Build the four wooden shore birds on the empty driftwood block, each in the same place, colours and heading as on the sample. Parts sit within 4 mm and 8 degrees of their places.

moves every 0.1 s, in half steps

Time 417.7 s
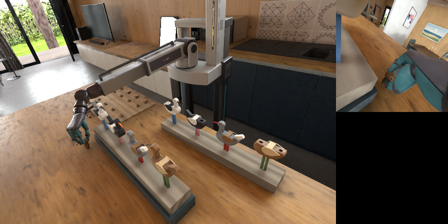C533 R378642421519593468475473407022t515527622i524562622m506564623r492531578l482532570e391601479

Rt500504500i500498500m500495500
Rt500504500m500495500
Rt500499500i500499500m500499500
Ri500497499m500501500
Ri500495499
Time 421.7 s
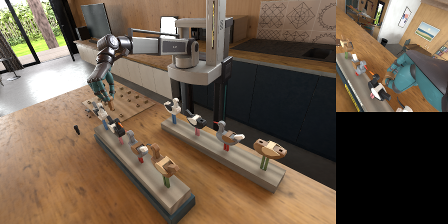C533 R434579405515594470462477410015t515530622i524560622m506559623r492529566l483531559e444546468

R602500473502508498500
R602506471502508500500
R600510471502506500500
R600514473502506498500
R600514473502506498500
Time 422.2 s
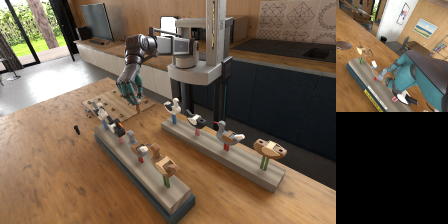C533 R463581397513595471455479413015t515530622i524560622m506559623r492529566l483531559e470547461

R600514473502506498500
R600512473502508498500
R598512472502508498500
R598512472502506498500
R600512473502506498500
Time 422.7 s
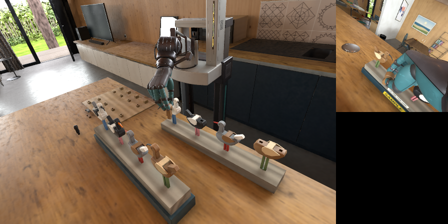C533 R491585389512595472449482416015t515530622i524560622m506559623r492529566l483531559e496549453

R600514473502508498500
R600514471502508498500
R598514470502506498500
R598512472502506498500
R600512473502506498500
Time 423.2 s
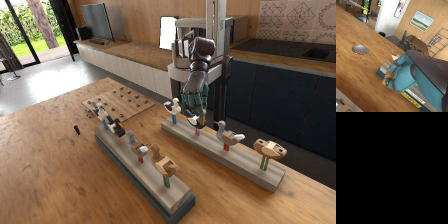C533 R520589381511596473443484419015t515530622i524560622m506559623r492529566l483531559e522551445

R598512472502506498500
R598514472502508498500
R598514472502508498500
R600512471502506498500
R596512472502506498500
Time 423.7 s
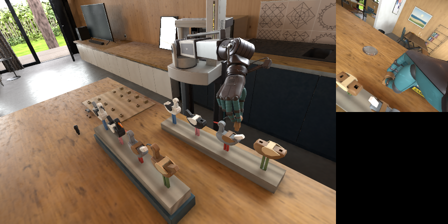C533 R548593374510596475437486423015t515530622i524560622m506559623r492529566l483531559e549554435

R592512474502506498500
R580514477502506498500
R561516482
R535524490500502498500
R508528497
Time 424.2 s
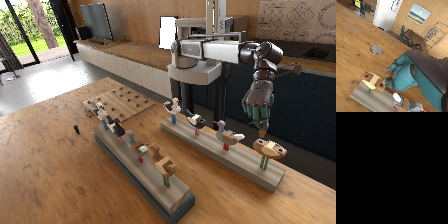C533 R565598369509596475434488426015t515530622i524560622m506559623r492529566l483531559e567557428

R498520500
hold
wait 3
R496498500
R494498500
hold
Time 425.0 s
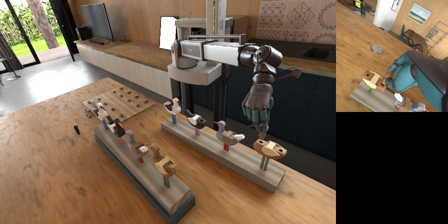C533 R565600369510596475434488426015t515530622i524560622m506559623r492529566l483531559e567559428

hold
hold
R496502498500502500500
R496504498498504500500
R496506498498504500500
R496508500
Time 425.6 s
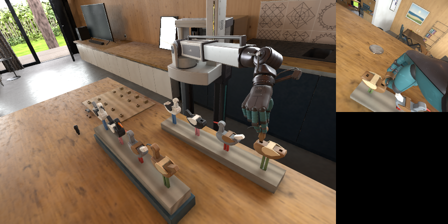C533 R565602369509596474432487428015t515530622i524560622m506559623r492529566l483531559e567560428

R496506500500502500500
hold
R498498500
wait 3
R496500500
R496502500
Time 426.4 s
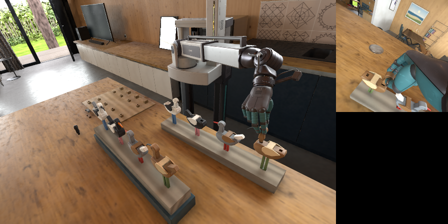C533 R564602369509596474432487428015t515530622i524560622m506559623r492529566l483531559e568561428

R496506500
R498508500
R498508500
R496506500
R496504500
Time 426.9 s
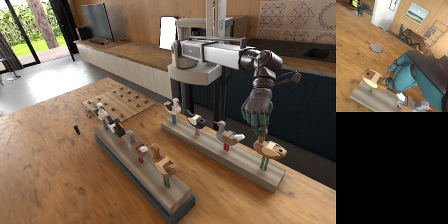C533 R564604369509596474432487428015t515530622i524560622m506559623r492529566l483531559e568563428

hold
hold
hold
R496504500
R496508500
R498510500
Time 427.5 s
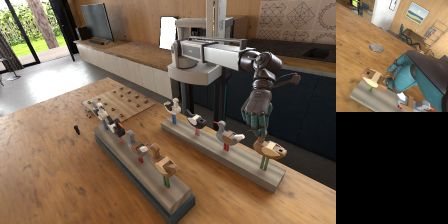C533 R564606369509596474432487428015t515530622i524560622m506559623r492529566l483531559e567564428

R498510500
hold
hold
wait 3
Rt500504499i499498500m500497499
Rt501500500i500499500m500501500r500500501
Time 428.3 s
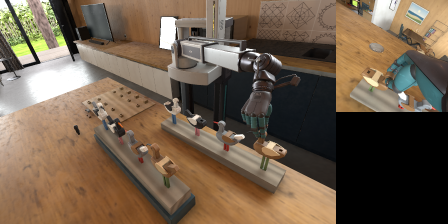C533 R565607369509596474432487428015t515530622i523560622m506559623r492529566l483531559e568565428

Rt500499500i500501500r500500501
Rm500501500r500500499
Rt500499500i500502500m500501500r500500499
Rt500499500m500501500
Rt500495500i500505500m500505500r499500500
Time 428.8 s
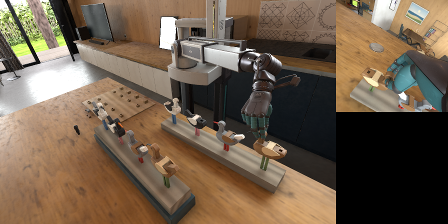C533 R565607369509596474432487428019t515528622i524563623m506561623r492529567l483531559e568565428

Rt500492500i500510500m500511500r499500503l500500506
Ri500510500m500512500r499501505l499501505
Rr500502506l500501508
Rt500499500i500503500r500502505l500501506
Rr500501503
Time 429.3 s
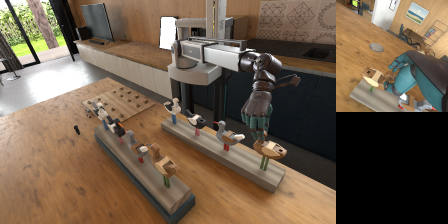C533 R565607369509596474432487428038t515521622i524573623m506574623r492531575l482532567e568565428

R496494500r500500502l500501504
R496486500r500500502l500501502
R496476500l500501502
R498468500
R484462507498500498500l500500501
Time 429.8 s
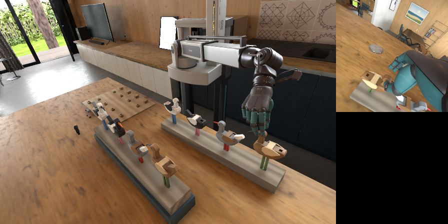C533 R564601369509596474432487428038t515521622i524573623m506574623r492531578l482533570e568561428

R459458517
R432464528498502496500
R409478536498506494500
R397486541496506494500
R393490543496506496500
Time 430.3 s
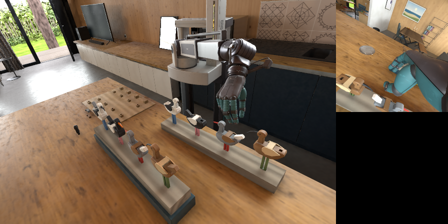C533 R546594377512595471429488430038t515521622i524573623m506574623r492531578l482532570e550555437

R393490543498506496500
R395490543498504494500
R395490543496506494500
R395490543496506496500
R395492543498506496500
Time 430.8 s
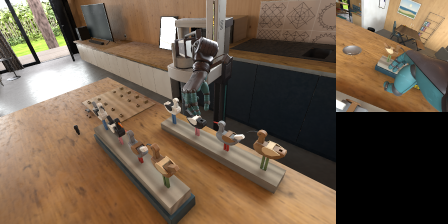C533 R515591390516593467425490435038t515521622i524573623m506574623r492531578l482532570e526554450

R395492543498506496500
R397490541496504496500
R395488543496504496500
R395490543498506496500
R395492543496506494500
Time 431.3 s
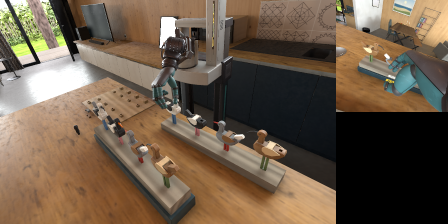C533 R487588401519591464422492438038t515521622i524573623m506574623r492531578l482532570e502552462

R395492543496506494500
R395490545496506496500
R395490543496506496500
R395490543496506496500
R393490543496506496500
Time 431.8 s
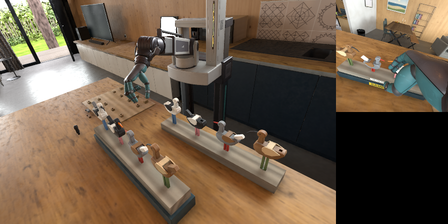C533 R458585413522589459418494443038t515521622i524573623m506574623r492531578l482532570e478551474

R397492543498506496500
R397492543498506496500
R395490543496506496500
R395490545496506496500
R395492545496506496500
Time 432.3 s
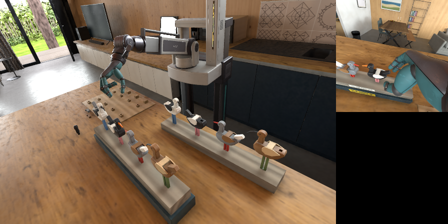C533 R430583425524586455415496447038t515521622i524573623m506574623r492531578l482532570e455550484

R395500543496506496500
R395510543496506496500
R399518543496506496500
R397524543496506496500
R399526543494506498500
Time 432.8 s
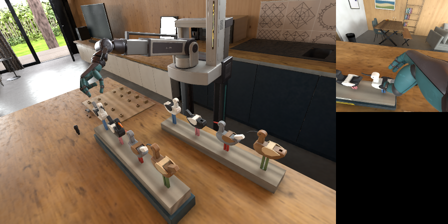C533 R402587437525583450413498451038t515521622i524573623m506574623r492531578l482532570e432553494

R401530542496506498500
R405540540496506496500
R413556536496504496500
R418566535496504498500
R422572533498506498500
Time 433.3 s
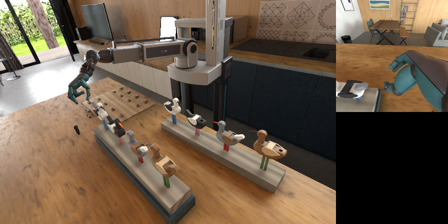C533 R378601447526580446411499455038t515521622i524573623m506574623r492531578l482532570e410564503

R424576531498506498500
R424576531496504498500
R424576533496504498500
R424576533498504498500
R432568530498504498500
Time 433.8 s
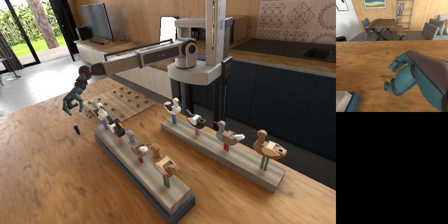C533 R357622456527577443409500458038t515521622i524573623m506574623r492531578l482532570e391583510

R440560526498504498500
R455552519498504498500
R473544510
R488530505
R496514502
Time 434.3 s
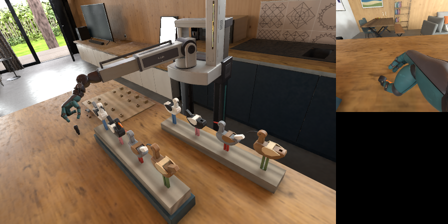C533 R349633460527576441408501460038t515521622i524573623m506574623r492531578l482532570e382595514

hold
R500500498
hold
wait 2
R502500500
hold
